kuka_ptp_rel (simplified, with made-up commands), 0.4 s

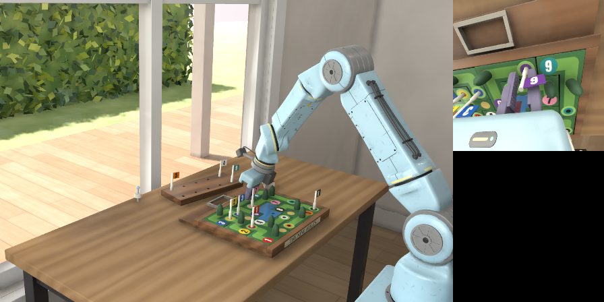R joints 8 36 -8 106 19 27 135, 606 -116 827, 31 1 -95, 4 -100 0, 17. Torso joints 423. Base. Camera -131 1047 1407, 56 -77 -31, -80 -60 5

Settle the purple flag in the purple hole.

PTP_REL {A1 -0.18, A2 0.03, A3 -0.19, A4 -0.22, A5 -0.12, A6 0.23, A7 0.11}
GRIP(4.6)
